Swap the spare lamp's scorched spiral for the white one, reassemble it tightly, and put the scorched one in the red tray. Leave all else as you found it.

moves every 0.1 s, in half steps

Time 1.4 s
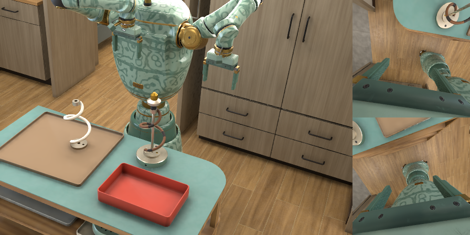C533 R458708685500600501412499548110e388655702 L553706623499600501412499548110e585637687

hold
R500496502 L500496502
R500488502e503484506 L500488502e502490502
R500478502e503470512 L500476502e504478502
R500466502e504458516 L500466502e504468502
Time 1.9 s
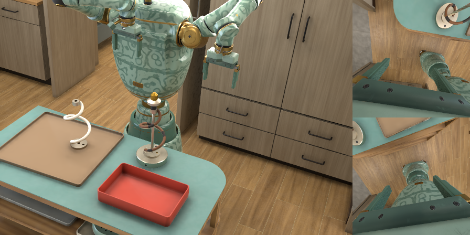C533 R458705685500600501412499548110e389652703 L553703623499600501412499548110e585635687

R500458504e506452517 L500458504e502462502
R500450502498500500500e506446519 L500450502e502458504
R500448500e506446517 L500448500498500500500e502456504
R500452500e506452515 L500454500e504456502
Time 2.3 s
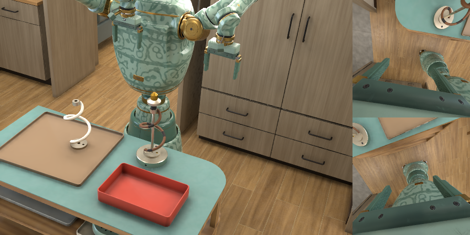C533 R458695685500600500412500548110e390641707 L553693624499600500412499548110e585626688

R500454502e506452513 L500454502e502456500
R500456500e506452513 L500454500e502458500
R500458500e505456511 L500458500e502460498
R500462500e505458509 L500462502e504462498
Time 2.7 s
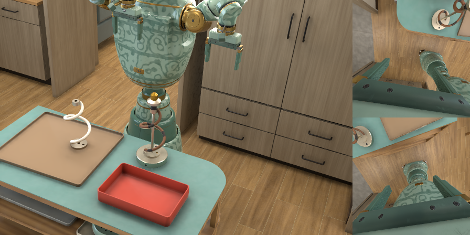C533 R458686685500600500412500548110e391631710 L553684624499600500412499548110e586617688

R500460502e505456509 L500460502e504460498
R500456502e505454511 L500454500e502456498
R500456500e503454510 L500456500e502456498
R500456500e505454509 L500458500e502458498
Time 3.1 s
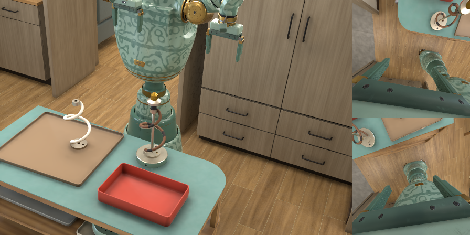C533 R458677685500600500412500548110e392622712 L553675624499600500412499548110e586608688

R500456500e505454509 L500458500e502458498
R498456500e503454510 L500456500e502458498
R498456500e503454508 L500456502e502458498
R500456500e505454508 L500454502e502458498
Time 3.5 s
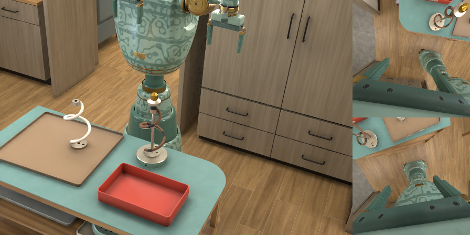C533 R458668685500600500412500548110e392612714 L553666624499600500412499548110e587599687

R500456500e505454508 L500454500500500500500e500458498
R500460500e503458506 L500458500e500460496
R498460500e503458506 L498460500e502460496
R498456500e503456506 L498458500500500500500e502458498
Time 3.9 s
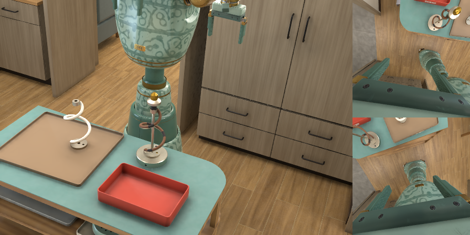C533 R458659685500600500412500548110e393603716 L553657624499600500412499548110e587591687

R500458500e503456506 L500458500e502458496
R500466502e502460502 L500466500e504462496
R500476502502500500500e502470500 L500476500e504472496
R500488500e502484500 Le502486496
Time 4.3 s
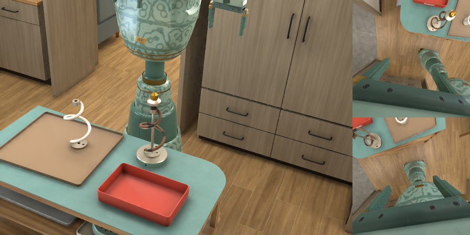C533 R458652685500600500412500548110e393595716 L553650624499600500412499548110e587583686

hold
hold
L500496500500500500500
hold
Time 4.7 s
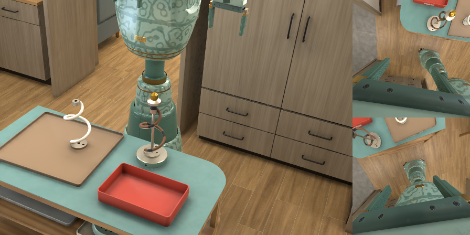C533 R458652685500600501412499548110e394595716 L553650623499600500412499548110e587583686

hold
L500500502500502500500
L502504504502506500500
L507510507504516502500
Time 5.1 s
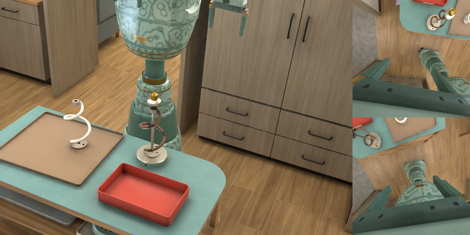C533 R458652685500600501412499548110e394595716 L553651624499600501414499550110e588583686

L513518511504528504500
L516526514507538505500
L518534518509550507500e534542496
L517544522509562509500e536550494
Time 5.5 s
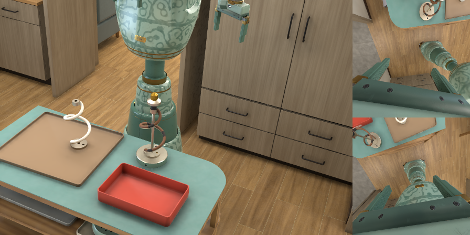C533 R458652685500600501412499548110e394595716 L557657627496600507433492574110e594590685

L511552523509574511500
L503558526510584515500
L497562525508596517500
L485566524506606519500
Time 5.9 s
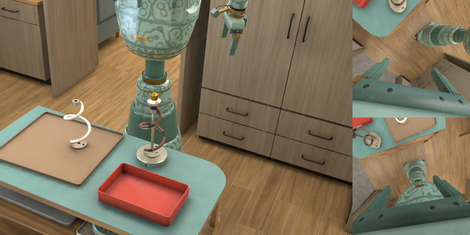C533 R458652685500600501412499548110e394595716 L557670632492598517493483598110e602606682

L474568521504614522500
L462568518501620524500e508602463
L449564516499626526500e500606460
L439558511495630527500
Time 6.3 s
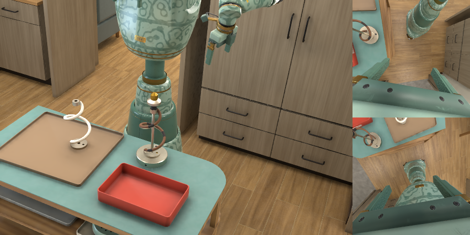C533 R458652685500600501412499548110e394595716 L548684635493597524574489566110e604627675

L430550508493632527500
L422540505491632525500e460588446
L416532501487632524500e452576447
L413522498484628522500e444564448
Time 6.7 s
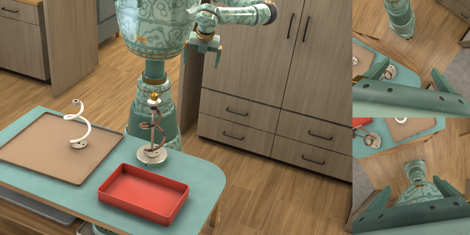C533 R458652685500600501412499548110e394594716 L532692636498598521597507477110e596645664

L415516499486620520500e438556451
L417508497484612516500e439544454
L423502496483604512500e439534458
L429494498483592508500e442526464
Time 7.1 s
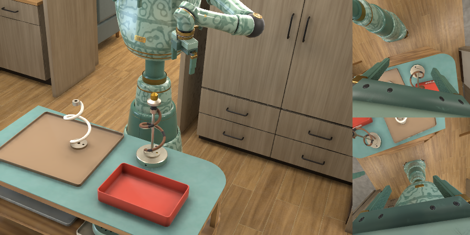C533 R458652685500600501412499548110e394595716 L515693635501599511550509414110e583655654

L437492499485578506500e449520471
L448492500487564506500e457518479
L460492500490548503500e464510482
L472494501492532501500e476502487
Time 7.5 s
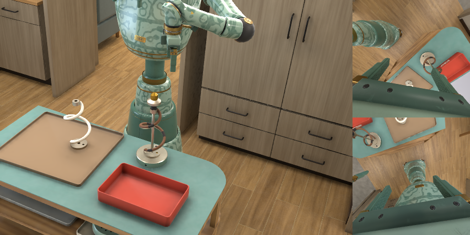C533 R458652685500600501412499548110e394595716 L505692635501600501509501400110e573659649

L486496502496518500500e491502495
hold
L500498502
hold
hold
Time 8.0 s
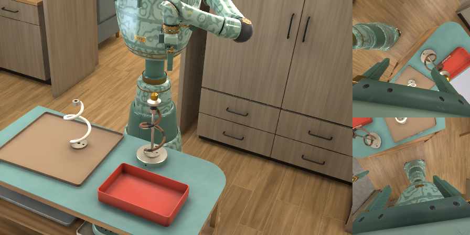C533 R458652685500600501412499548110e394594716 L504691635500600500504500400110e571659648

L500500500 B501501499
B504505496
B509511490
B514518483
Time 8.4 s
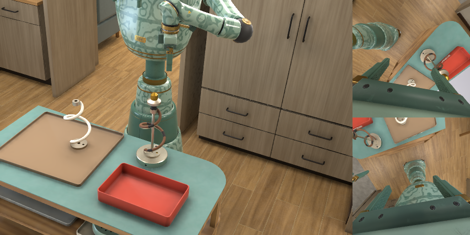C533 R458652683500600501413500549110e394594715 L503691633500600500503500400110e571659644

B520524477
B524529473
B527533470
B528535469
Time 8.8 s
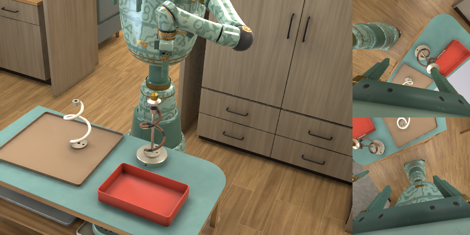C533 R458652671500600501417499556110e397594708 L500692618500600500495500400110e569659624

B529534469
B528533470
B525530472
B521525476
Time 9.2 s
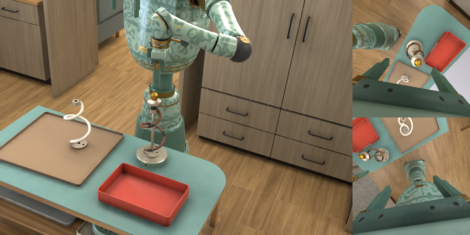C533 R458652657500600501422499563110e400594700 L495692600500600500487500401110e564659601

B516519482
B510513488
B505506494
hold
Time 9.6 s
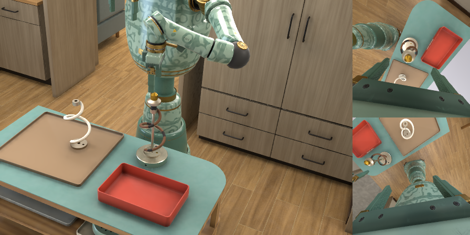C533 R457652651500600501425499566110e401594696 L492692593500600500483501402110e560659591

hold
hold
hold
hold
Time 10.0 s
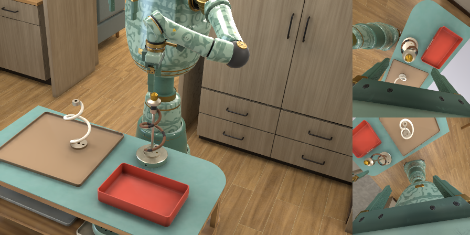C533 R457652651500600501425499566110e401594696 L491691593500600500483500401110e560659591

L501516506500500500467
L499530512500500500460
L498538516500500500460
L498534514500500500474
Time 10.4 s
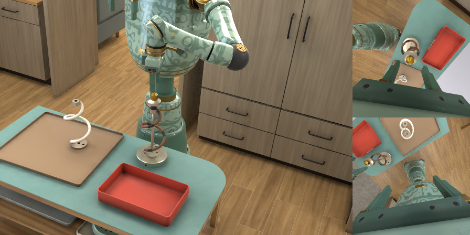C533 R457652651500600501425499566110e401594696 L491697595501600500483500401055e561662592

L499522508
L500508504
hold
hold
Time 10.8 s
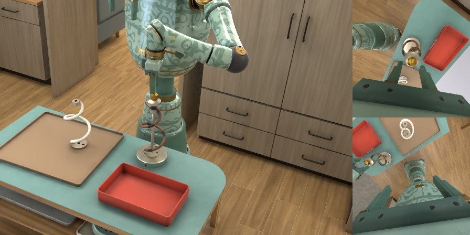C533 R457652651500600501425499566110e401594696 L491700596500600500483501401044e561664593

hold
L502512498498500502500
L504524498
L504534498
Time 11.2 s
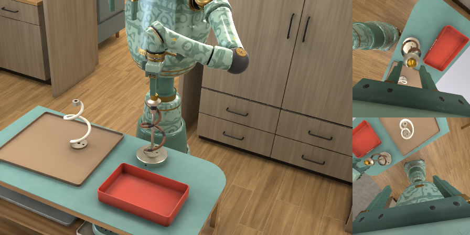C533 R457652651500600501425499566110e401594696 L491702596500600500483500401044e562666594

L502536498
L500528500
L498516502
L500508502
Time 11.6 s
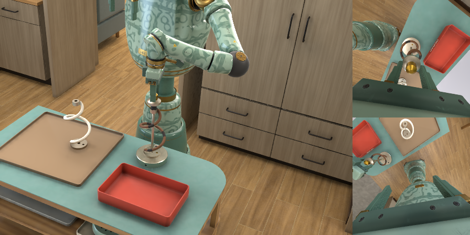C533 R457652651500600501425499566110e401594696 L492708595500600500483500401044e562670597

hold
hold
L500498500
L500498500500502500470
